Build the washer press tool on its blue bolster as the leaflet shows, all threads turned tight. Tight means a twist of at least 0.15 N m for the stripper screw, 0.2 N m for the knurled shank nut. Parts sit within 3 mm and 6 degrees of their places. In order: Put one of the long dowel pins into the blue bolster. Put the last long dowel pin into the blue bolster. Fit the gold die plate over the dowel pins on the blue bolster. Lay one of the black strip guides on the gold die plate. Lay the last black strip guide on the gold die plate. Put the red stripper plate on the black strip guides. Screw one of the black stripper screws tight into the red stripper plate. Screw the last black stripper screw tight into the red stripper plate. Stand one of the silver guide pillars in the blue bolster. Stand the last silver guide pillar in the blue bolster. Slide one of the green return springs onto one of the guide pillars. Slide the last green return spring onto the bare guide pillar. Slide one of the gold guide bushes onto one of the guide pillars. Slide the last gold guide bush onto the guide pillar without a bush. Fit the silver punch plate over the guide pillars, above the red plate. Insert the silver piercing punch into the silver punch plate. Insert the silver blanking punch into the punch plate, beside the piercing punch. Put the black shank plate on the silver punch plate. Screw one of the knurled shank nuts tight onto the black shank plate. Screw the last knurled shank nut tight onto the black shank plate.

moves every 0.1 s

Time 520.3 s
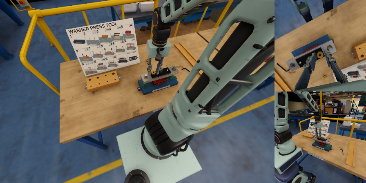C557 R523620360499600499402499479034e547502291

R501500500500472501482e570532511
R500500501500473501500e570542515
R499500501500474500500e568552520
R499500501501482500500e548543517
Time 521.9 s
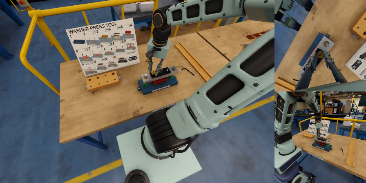C557 R523620360498600499410499544026e567512294

R500500500500552500500e461477491
R500500500499553499500
R500500500499553499500
R500500500499553499500
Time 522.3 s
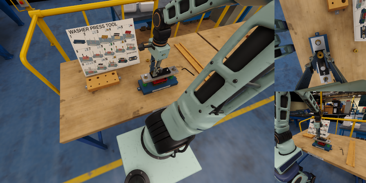C557 R523620360498600500469499595026e551503291

R500500500499552499500
R500500499499552500500
R500500499498554500500
R500500499498554500500
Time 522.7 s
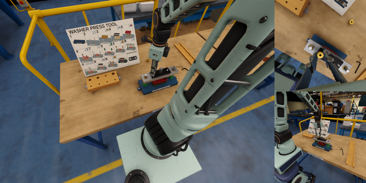C557 R523620360499600501547500588026e540500290

R500500499498553500500e491499501
R500500499499552500500
R500500499499553501500
R499500498498553501500
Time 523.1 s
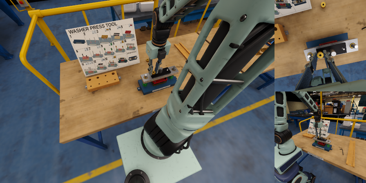C557 R523620360500600501596500528026e535499289

R499500498498553501500
R499500499499553501500
R499500499499554501500
R499500499499553501500
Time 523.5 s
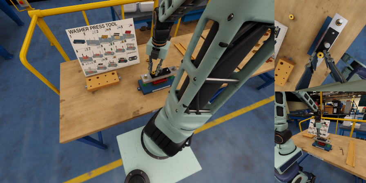C557 R524620360500600499587500450026e532499290

R498500499499553501500e500500500
R498500499500553501500
R498500500499553501500
R498500500499553501500
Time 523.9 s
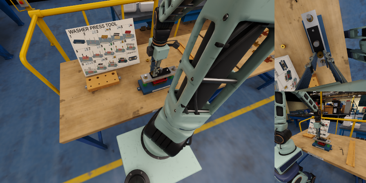C557 R524620360499600499524499403026e531499290

R498500500499553501500
R498500500500553500500
R498500500499553500500
R498500500499553501500
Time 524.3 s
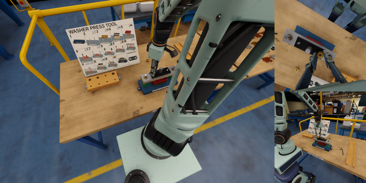C557 R524620360499600499447499415026e529498290

R498500500499553501500
R498500500499553501500
R498500500499538501500
R498500500499520501500
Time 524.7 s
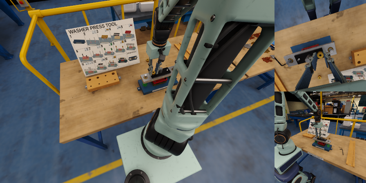C557 R523620360499600500404499471026e527498289

R498500500500509501500
R498501501500506501500
R498501501499505501500
R498500501499505501500e493500502
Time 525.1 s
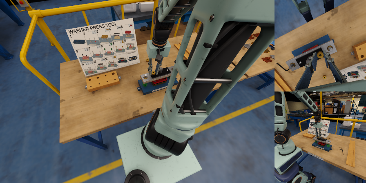C557 R523620360499600500401499484026e527498290

R498501500500505501500e488500501
R498501500500505501500e487500501
R498500501500505501500e488500501
hold
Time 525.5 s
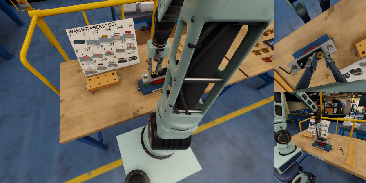C557 R523620360499600499400499493026e522498289

hold
hold
R500500500500500500500
hold
hold
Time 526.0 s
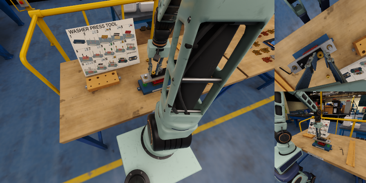C557 R523620360499600499400499494026e522498289

hold
R499500500500484500510
R498500501501469500509
R499500501501457501500
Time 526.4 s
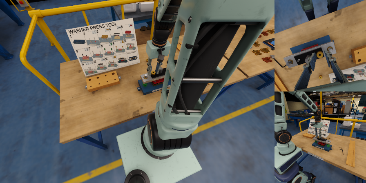C557 R523620360499600500407499464035e522498289

R500500500500450500500
R501500500500447500500
R500501500501447500500
R500500499501447500500
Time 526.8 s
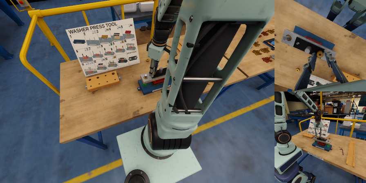C557 R523620360498600499461499408035e522498290

R500500499501447500500
R500500500500448500500
R500500500500447500500
R500500501501447500500
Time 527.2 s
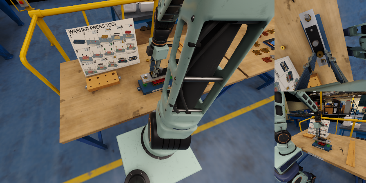C557 R523620360499600498538499408035e523498290

R500500500501446500500
R501500500500446500500
R500500500500446500500
R500500500501446500500
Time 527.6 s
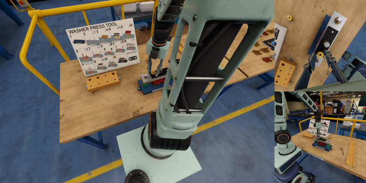C557 R523620360499600498593500464035e523498290

R500500500501446500500
R500500500501447500500
R500500500500447500500
R500500500500446500500
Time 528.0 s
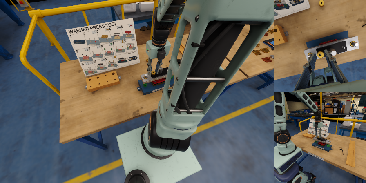C557 R523620360500600499591501543035e524498290

R500500500501447500500
R500500500501447500500
R500500500500447500500
R500500501500447500500
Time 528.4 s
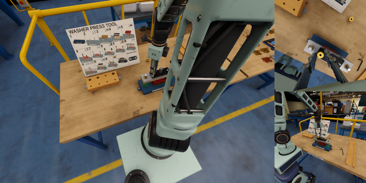C557 R523620360499600499533501594035e524498290

R501500501501446500500
R501500500501446500500
R500500499501446500500
R500500500500446500500
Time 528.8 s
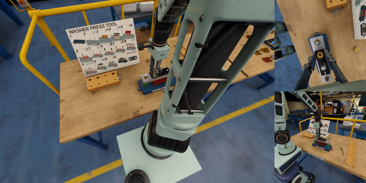C557 R523620360499600500455500589035e525498290

R500500500500446500500
R500500500501446500500
R500500500501450501500
R500500500501465500500
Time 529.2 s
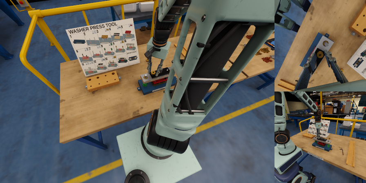C557 R523620360498600500406499534035e525498290

R500500500500482500500
R500500500500491500500
R500500500500493500500
R500500500500492500500
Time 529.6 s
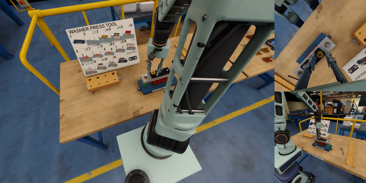C557 R523620360499600500402499519035e525498290

R500500500500492500500
R500501500500492500500e506500500
R500501500500492500500e513501501
R501500500500493500500e517501500
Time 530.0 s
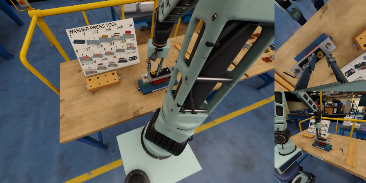C557 R523620360499600499400499507035e528498290

R500500500500492500500e518502500
R499500500500492500500e519502500
R500500500500492501500e519502500
R500500500500492501500e518503500
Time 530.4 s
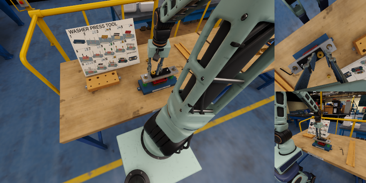C557 R523620360498600499400498495035e536499290

R499500500500486500500e531507502
R499500500500478500500e551514505
R501500500500472501500e566523508
R501500500500471501482e571534511
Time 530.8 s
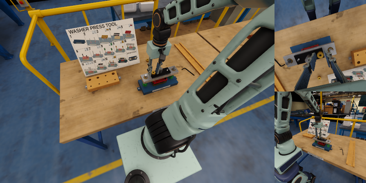C557 R523620360498600499408498461035e556505292

R500500500501473500500e570544516
R500500500501476500500e566553520
R500501501500485501500e542540516
R499501501500495501500
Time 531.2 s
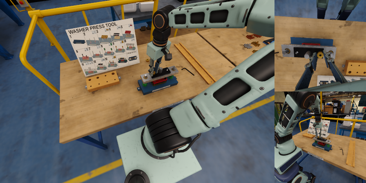C557 R523620360498600500423498437026e581524299

hold
hold
hold
hold
R499501500499514500500e504506503
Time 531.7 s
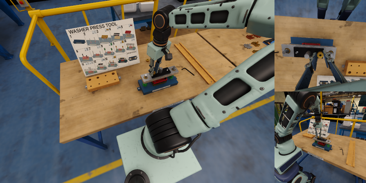C557 R524620360498600500421499439026e582524299

R499501500499530500500
R499501500499542500500
R499501500499550500500
R499501500499554501500
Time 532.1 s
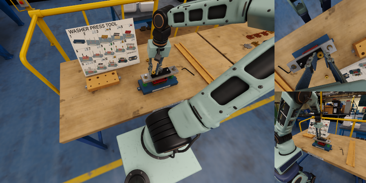C557 R523620360498600500400498500026e576519297

R499501501499554501500
R500501501499553500500e465474492
R500500501499553500500
R500500500499554500500
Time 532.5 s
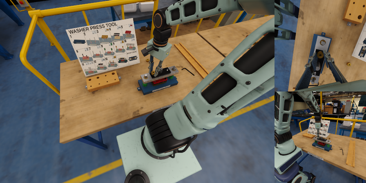C557 R523620360497600500431498572026e562509293

R500500500499553500500
R500500500499553499500
R500500500498553499500
R500500500498553499500
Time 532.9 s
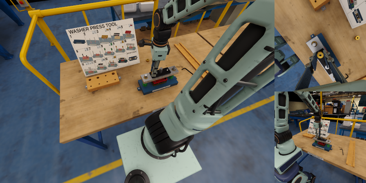C557 R523620360498600500504500600026e548502290

R500500500498552500500
R500500499498554500500
R500500499498554500500
R500500499498553500500
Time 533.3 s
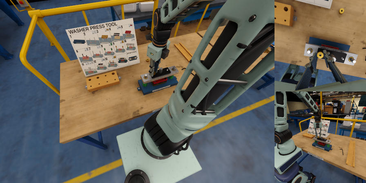C557 R523621360499600501574501567026e538500289

R500500499498554500500e493499501
R500500499498554501500
R500500499498553501500
R500500498499553501500
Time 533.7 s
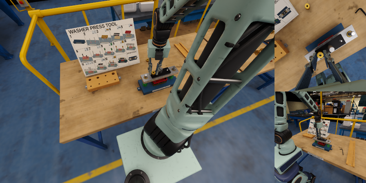C557 R523621360499600500600501492026e534499290

R499500498499553501500
R499500498498553501500
R499500499498553501500
R499500499499553501500
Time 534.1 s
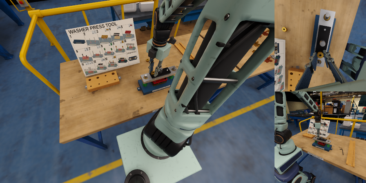C557 R524621360499600500564500423026e531499290

R499500498499553501500e500500500
R499500499499553501500
R499500499499554501500
R498500499499554500500
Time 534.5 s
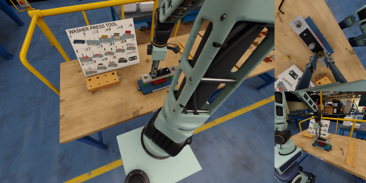C557 R523621360499600500488500401026e530499290

R499500499498551500500
R500500499499538501500
R500500500501484500500
hold
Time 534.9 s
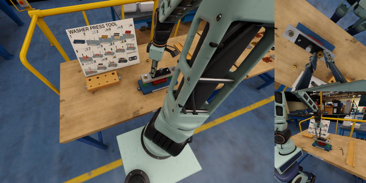C557 R523621360499600500473500404026e529498290

hold
hold
hold
R500500500500511500500
R500500500499521500500
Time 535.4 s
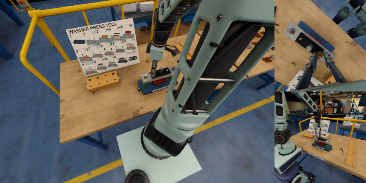C557 R523621360499600500469500405025e529498290

R500500500500517500500
R500500499500508500500
hold
hold
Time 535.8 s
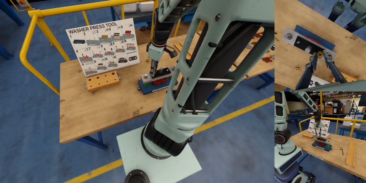C557 R523621360499600500455500411025e529498289

R500500499500501500510
R500500499500501500509
hold
hold
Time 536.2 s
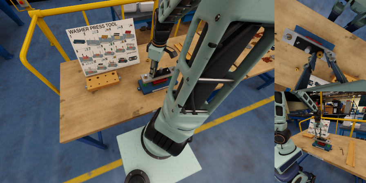C557 R523621360499600500455500411035e529498289

hold
hold
R500493501
R500486503
R499479514500498500500
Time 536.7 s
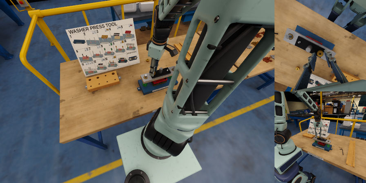C557 R523618361499600500455500411035e528498288

R498477529500495500517
R498483544499491500500
R498491552499489500500e523515543
R497496556500488500500e523520547
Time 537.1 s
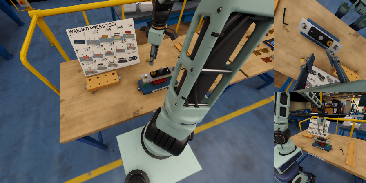C557 R522610378499600499465499406052e534502300

R497499555501488500500e517522546
R496503555501487500500e512526547
R497509554501486500500e509530547
R497520551501486500500e506533545
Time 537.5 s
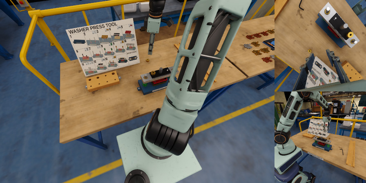C557 R521611402499600499484498401052e540514321

R497529546502487499500e503535542
R498538536502488499500
R498544526501489500500
R499543515501491500500
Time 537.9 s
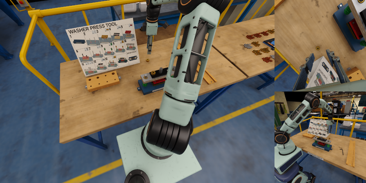C557 R520627418500600498503498400052e541529338

R499539508502494500500
R500529502502496500500
R500520501
R500511500
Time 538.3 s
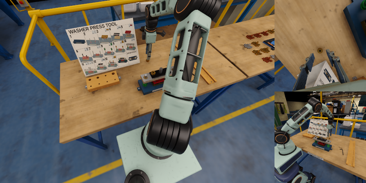C557 R520640420500600500509500400052e541535342

R500506500
hold
hold
hold
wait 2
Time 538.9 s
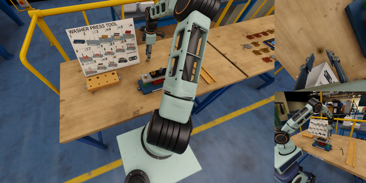C557 R520641420500600500509500400052e541535343

R500505500
R501511500
R501516500e504508505
R500518500
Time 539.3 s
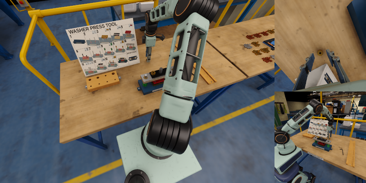C557 R520647420500600500509500400052e541537344

R500514500
R500508500
hold
hold
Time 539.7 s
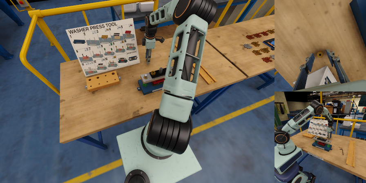C557 R520650420500600500509500400052e542539345

R500500500500500500465
hold
hold
hold
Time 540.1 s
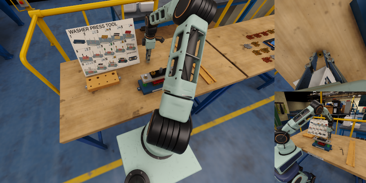C557 R520650420500600500509500400026e542539345

hold
hold
hold
hold
